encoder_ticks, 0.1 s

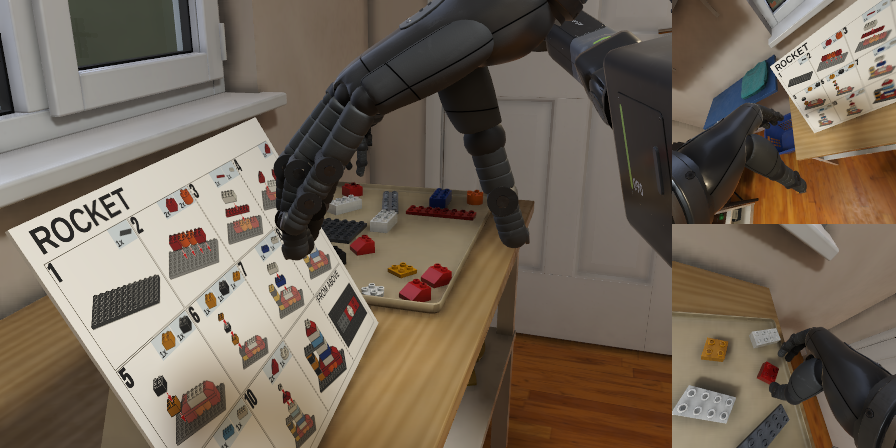R joints -16 109 14 97 66 -62 83, 508 -569 66, 0 0 -100, 56 -83 0, 43, tips 15 18 124, 24 75 126, 7 76 125, -10 40 66, -21 39 59. L joints 122 89 -64 115 93 -97 26, 399 422 279, 0 0 -100, -100 0 0, 96, tips 15 12 123, 21 -106 124, 4 -106 125, -13 -107 122, -28 -104 102. Torso joints 139. Base. Camera 400 788 406, 10 -94 -32, -99 -10 -3
1866,3289,2207,3152,2798,1342,2996,43,15,18,124,24,75,126,7,76,125,-10,40,66,-21,39,59,3438,3066,1317,3360,3107,946,2344,96,15,12,123,21,-106,124,4,-106,125,-13,-107,122,-28,-104,102,139,0,0,2048

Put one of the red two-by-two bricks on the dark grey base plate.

1865,3284,2206,3150,2795,1352,2985,43,15,17,124,24,76,126,6,76,125,-10,40,66,-21,39,60,3439,3066,1317,3360,3107,946,2344,96,15,12,123,21,-106,124,4,-106,125,-13,-107,122,-28,-104,102,139,0,0,2048
